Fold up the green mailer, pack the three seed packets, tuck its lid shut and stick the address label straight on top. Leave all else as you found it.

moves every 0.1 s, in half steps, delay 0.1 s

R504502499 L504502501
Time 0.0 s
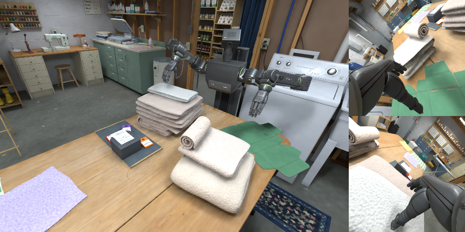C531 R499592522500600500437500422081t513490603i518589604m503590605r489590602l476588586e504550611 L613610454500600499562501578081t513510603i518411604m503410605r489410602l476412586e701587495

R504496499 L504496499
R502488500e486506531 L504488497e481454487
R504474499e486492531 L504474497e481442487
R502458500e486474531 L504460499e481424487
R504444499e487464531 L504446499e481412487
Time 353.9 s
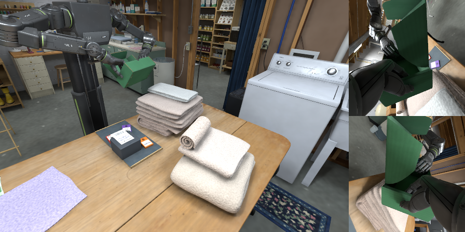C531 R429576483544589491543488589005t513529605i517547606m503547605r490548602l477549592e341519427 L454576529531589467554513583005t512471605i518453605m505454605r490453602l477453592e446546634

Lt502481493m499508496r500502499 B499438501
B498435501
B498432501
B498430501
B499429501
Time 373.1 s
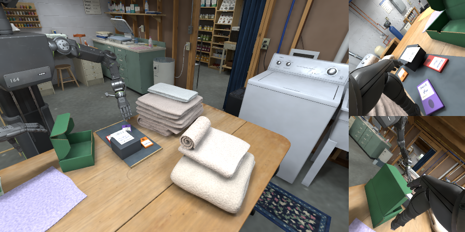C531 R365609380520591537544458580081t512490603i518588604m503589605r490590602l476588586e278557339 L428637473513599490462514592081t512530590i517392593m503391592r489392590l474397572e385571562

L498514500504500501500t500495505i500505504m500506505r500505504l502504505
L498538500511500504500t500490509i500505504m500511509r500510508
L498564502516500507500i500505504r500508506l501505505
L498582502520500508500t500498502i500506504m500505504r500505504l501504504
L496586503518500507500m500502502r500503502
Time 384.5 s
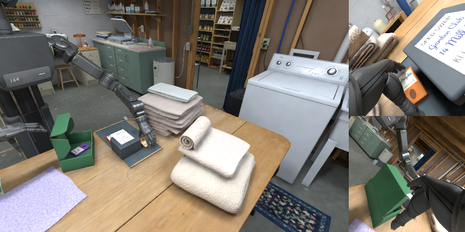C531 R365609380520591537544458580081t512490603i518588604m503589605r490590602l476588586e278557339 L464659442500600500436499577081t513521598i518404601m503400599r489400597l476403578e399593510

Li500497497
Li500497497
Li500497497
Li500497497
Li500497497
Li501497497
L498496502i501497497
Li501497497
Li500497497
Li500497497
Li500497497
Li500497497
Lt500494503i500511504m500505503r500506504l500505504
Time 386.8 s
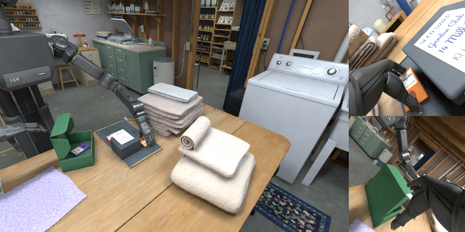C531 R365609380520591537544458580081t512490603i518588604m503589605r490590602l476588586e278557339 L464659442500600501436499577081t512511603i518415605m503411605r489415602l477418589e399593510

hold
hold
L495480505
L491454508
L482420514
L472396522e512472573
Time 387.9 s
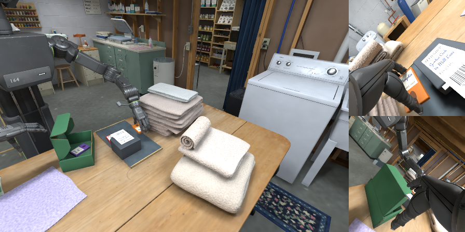C531 R365609380520591537544458580081t512490603i518588604m503589605r490590602l476588586e278557339 L455636447501600500436500577081t512511603i518416606m503413605r489416602l476417588e400587528

L397472493499544504500
L403494480499550504500
L405506473497552505500
L409510470497552505500
L409510468497552505500
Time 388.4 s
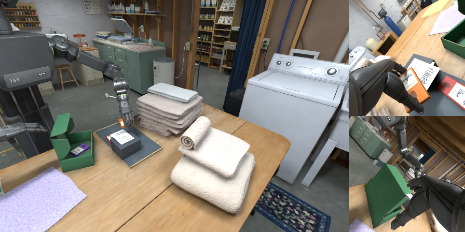C531 R365609380520591537544458580081t512490603i518588604m503589605r490590602l476588586e278557339 L435629446499600499460501592081t514511603i518416606m503413605r489416602l476417588e398584537

L411510468496554503500
L411510468496554503500
L411510470496552503500t499488503i499508502r501501500
L411510470496552503500
L411510470496552503500
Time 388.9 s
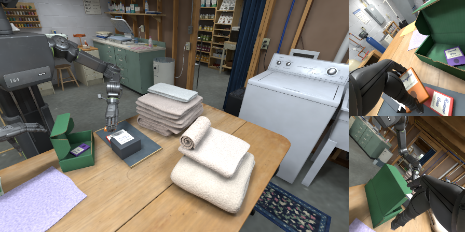C531 R365609380520591537544458580081t512490603i518588604m503589605r490590602l476588586e278557339 L418632440497600498495502600081t514511603i518416606m503413605r489416602l476417588e397586535

L411510468496552503500
L406510467497552505500
L397512462495548507500
L384514459494538511500
L376520456492526514500
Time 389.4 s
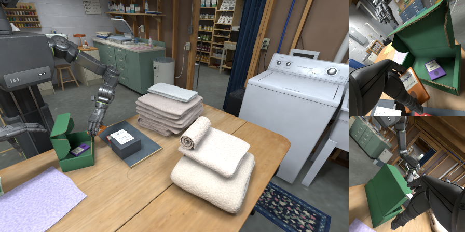C531 R365609380520591537544458580081t512490603i518588604m503589605r490590602l476588586e278557339 L400634433494600497529504596081t512511603i517416606m503413605r490416602l476417588e398590528

L385544461496514509500
L404572467498506502500
L437590479502502491500t501488503r499501500
L463594489505500485500
L483584495507500480500
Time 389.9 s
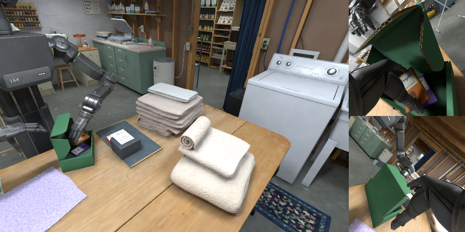C531 R365609380520591537544458580081t512490603i518588604m503589605r490590602l476588586e278557339 L379644425489599496540508591081t512511603i517416606m503413605r490416602l476417588e392598521

L492568500507500482500
L496544501504500487500
hold
hold
hold
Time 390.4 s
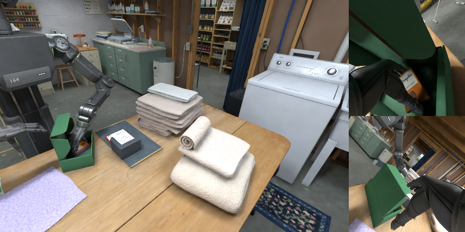C531 R365609380520591537544458580081t512490603i518588604m503589605r490590602l476588586e278557339 L378657424500600500540500591081t513511603i517416606m503413605r489416602l476417588e389602518

hold
Lt500492502i500506501
Lt500497501i500502501
Lt500501500i500499500m500499500r500499500
Lm500498500r500498500l500499499
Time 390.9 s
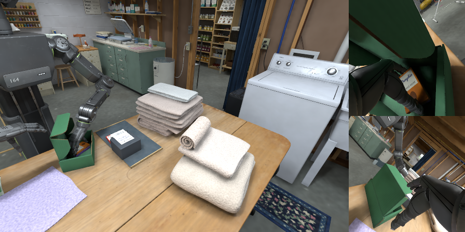C531 R365609380520591537544458580081t512490603i518588604m503589605r490590602l476588586e278557339 L378657424500600500540500592081t513513602i517416606m503413605r489417602l476417588e389603518

Lt500501499i500497499m500497500r500497500l500498499
Lt500501499i500497499m500497500r500497500l500497499
Lt500505497i500492497m500493497r500492498l500494496
Lt500505497i500489495m500493496r500489496l500493495
Lt501503498i500490495m500495497l500492495
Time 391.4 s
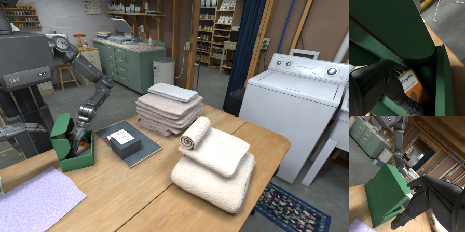C531 R365609380520591537544458580081t512490603i518588604m503589605r490590602l476588586e278557339 L378657424500600500540500592081t513516600i517411604m503407604r489410601l477414587e389603518

Lr501495498
Li501495497
Ll500498498
Lt501500500
Ll500499499
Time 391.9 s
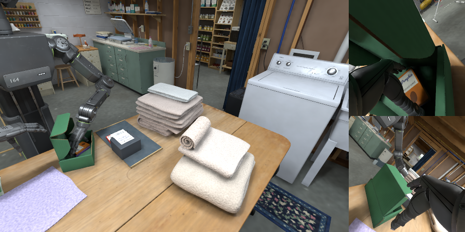C531 R365609380520591537544458580081t512490603i518588604m503589605r490590602l476588586e278557339 L378657424500600500540500592081t514517599i518406602m503404601r490403599l477407582e389603518

Lt499500500l499497498
Ll499497498
L498496502
L500478502499500504500
L503456504496500511500
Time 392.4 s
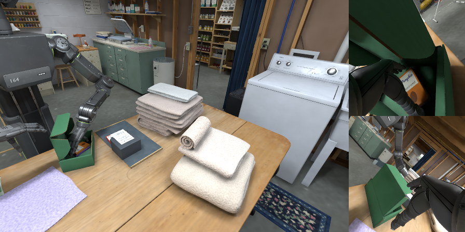C531 R365609380520591537544458580081t512490603i518588604m503589605r490590602l476588586e278557339 L378657424500600500540500592081t513517600i518405602m503404601r490403599l476405581e389603518

L507424505493500518500
L516404509492500522500e532464520
L538398517
L567410530498502509500
L590434548500506498500
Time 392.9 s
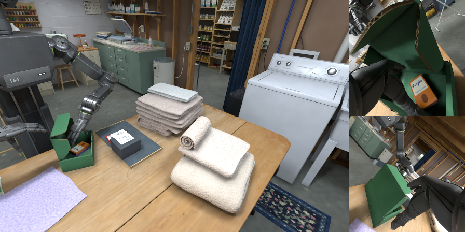C531 R365609380520591537544458580081t512490603i518588604m503589605r490590602l476588586e278557339 L381642425490599496540508591081t513517600i518405602m503404601r490403599l476405581e393598521

L605460562500514492500
L598480577500526490500
L585494586498538490500
L570500591497546493500
L560504592495548495500
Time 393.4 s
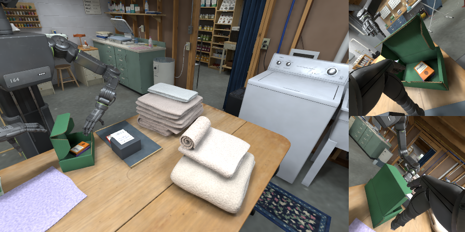C531 R365609380520591537544458580081t512490603i518588604m503589605r490590602l476588586e278557339 L399635439494600497553506585081t513517600i518405602m503404601r490403599l476405581e398588529

L555504589495548497500e509470527
L550504582496546499500e514464520
L535502558498534498500e514470512
Le509480504
L507500513
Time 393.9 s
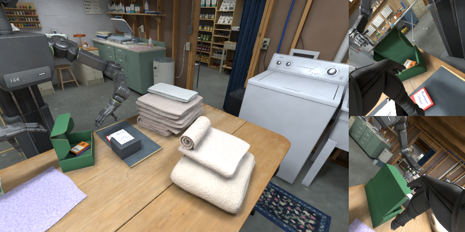C531 R365609380520591537544458580081t512490603i518588604m503589605r490590602l476588586e278557339 L409636454495600495575507565081t513517600i518405602m503404601r490403599l476405581e400582535

hold
L498500502500500500500
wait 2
L505524495502498498500t500494503i500510503m500505503r500507503l500509506e508498486
L512550490505498495500t499489505m500511504r500513503e511504471
L517574483507498493500t499489505m500512504r500513503
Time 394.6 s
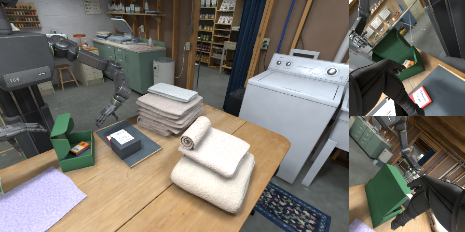C531 R365609380520591537544458580081t512490603i518588604m503589605r490590602l476588586e278557339 L410637455495600495576507564081t513517600i518408603m503404602r490404599l476407582e401581535

L519586480506498491500t500490503i500503500m500510502
L515584485t500498501i500500499m500504500
L510576490503498493500t500498500i500498499m500503500
L503562495t500499500l500496498
L500548498502500498500t500498500m500501500
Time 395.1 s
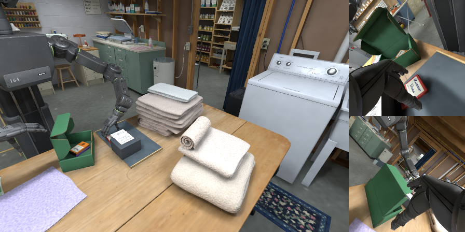C531 R365609380520591537544458580081t512490603i518588604m503589605r490590602l476588586e278557339 L414652451499600499576501565074t513506605i517421607m503417605r490417602l476414587e401586527

L500530500
Lt500497501i500494499l501500500
L498504502t500492501i500497499m500502500l500501501
Lt500500499i500498499m500499500l500505503
Lt500503499i500500499m500499500
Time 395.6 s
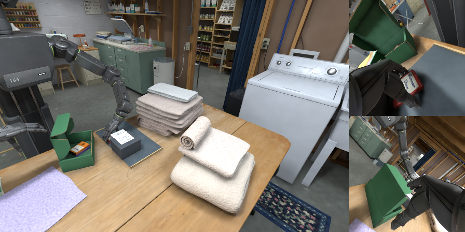C531 R365609380520591537544458580081t512490603i518588604m503589605r490590602l476588586e278557339 L414659451500600500576500565071t513501605i517417606m503418605r490417602l477411585e400588524

Lt500499500i500499500m500501500l500505503
Lt500497500i500503500m500506500r500505500l500502501
Lt500490500i500509500m500512500r500511500l501505502
Lt500490500m500512500r500512500l501509503
Lt500490500i500508499m500512500r500512500l500512503
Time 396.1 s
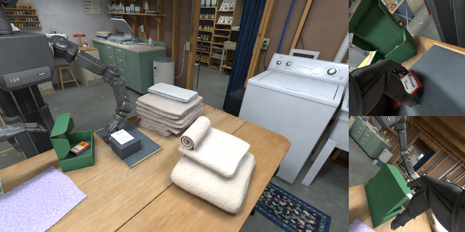C531 R365609380520591537544458580081t512490603i518588604m503589605r490590602l476588586e278557339 L414659451500600500576500565063t513498605i517422606m503424605r490422602l477418589e400588524

Lt500495500i500509500m500500499r500510500l499512501
Lt500502500i500510500m500499500r500499500
Lt499497500i500498500m500501500r500500499l500501498
Lt499490500i500498500m500503500l500497499
Lt500484499i500499500m500505499r500502500
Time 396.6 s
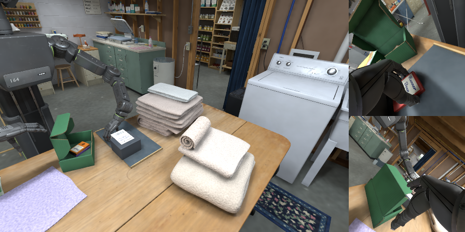C531 R365609380520591537544458580081t512490603i518588604m503589605r490590602l476588586e278557339 L414659451500600500576500565054t513496605i517431606m503429605r490430602l477434592e400588524

Lt500488499i500503500
Lt500489499i500505500m500506499l500501500
hold
hold
L493482503
L485462505
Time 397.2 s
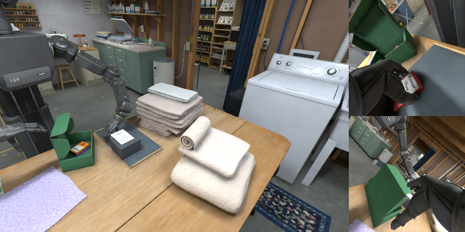C531 R365609380520591537544458580081t512490603i518588604m503589605r490590602l476588586e278557339 L414659451500600500576500565051t513492605i517429606m503429605r490429602l477432592e400588524

L474434505
L466412504e511462539
L457394498
L448390485498498502500
L437410459499492504500
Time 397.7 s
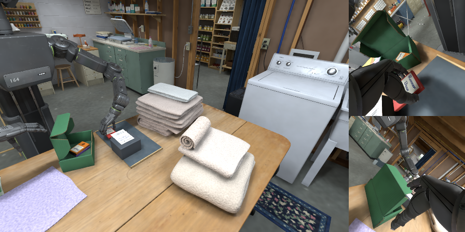C531 R365609380520591537544458580081t512490603i518588604m503589605r490590602l476588586e278557339 L409646451500600500576500565051t514492605i517429606m503430605r490430602l477432592e401583530

L428438432498488509500
L418470412496486513500
L409492405495486515500t498489499m501505499
L399506415493490518500
L391516431493494516500e487540452
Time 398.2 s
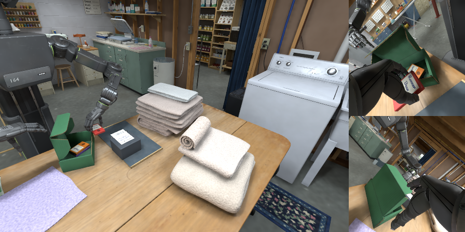C531 R365609380520591537544458580081t512490603i518588604m503589605r490590602l476588586e278557339 L395635439495600498571505570051t513493605i517429606m503430605r490430602l477432592e403583526

L399538450e482540461
L416560465498498502500
L441576479503498493500
L463580489505500485500
L481570495507500480500
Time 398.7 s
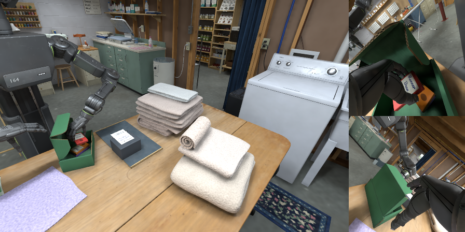C531 R365609380520591537544458580081t512490603i518588604m503589605r490590602l476588586e278557339 L377643428489599496568510572051t513493605i517429606m503430605r490429602l477432592e399591518

L490556500505500481500
L496536503504500487500
L498518502
Lt500488499
hold
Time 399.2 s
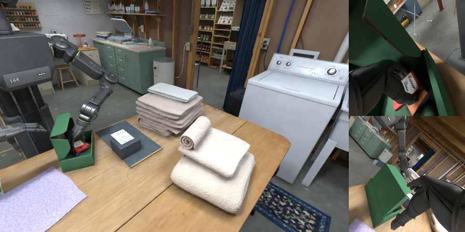C531 R365609380520591537544458580081t512490603i518588604m503589605r490590602l476588586e278557339 L375654427499600500569500573051t512493605i517429606m503430605r490429602l477432592e397595515

hold
Lt500491500i500503500m500504500r500502500
Lt500497500i500501500m500501500r500501500
Lt500501500i500499500m500499500r500499500l500499500
Lt500501500i500498500m500499500r500498500l500498500
Lt500502500i500498500m500498500r500497500l500497500
Lt500502500i500497500m500497500r500497500l500497500
Lt500505500i500494500m500494500r500494500l500494500
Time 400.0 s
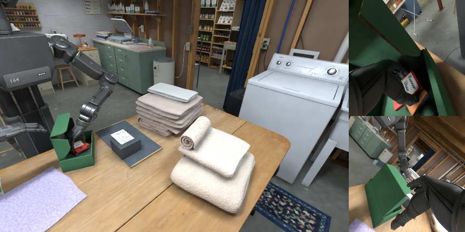C531 R365609380520591537544458580081t512490603i518588604m503589605r490590602l476588586e278557339 L375654427500600500569500573055t513495605i518427606m503428606r489427602l477430592e397595514

Lt500506500i500494500m500493500r500493500l500491498
hold
Li500498500l500495498
hold
hold
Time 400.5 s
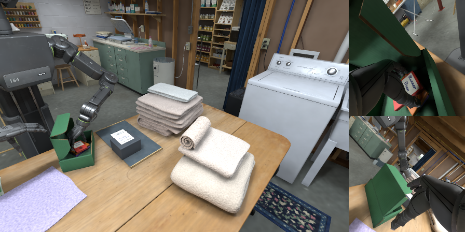C531 R365609380520591537544458580081t512490603i518588604m503589605r490590602l476588586e278557339 L375654427500600500569500573068t513501605i518421606m503420606r489420602l477422590e397595514

L500496502
L503480504497500507500
L505458505494500513500
L514428508492500520500
L523410512490498524500
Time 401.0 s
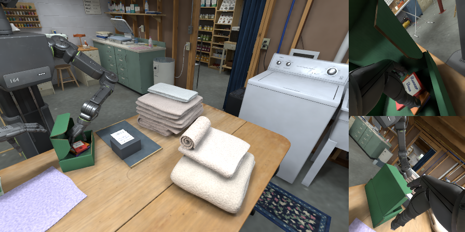C531 R365609380520591537544458580081t512490603i518588604m503589605r490590602l476588586e278557339 L376650427496600498569504573069t513501605i518420606m503420605r489420602l477419590e398594515

L537414522490488524500
L548430530490476522500
L553454535490464520500
L554474539490458520500
L554484539492456520500
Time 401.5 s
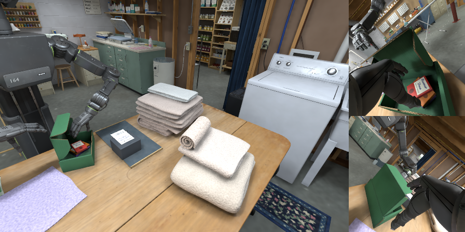C531 R365609380520591537544458579081t512490603i518588604m503589605r490590602l476588586e278557339 L383636431482598490557519580069t513501605i518420606m503420605r489420602l477419590e399589524

L552490541492456520500
L554492539491456518500
L552492539491454518500
L552492539493454518500e482480556
L552492539493454518500
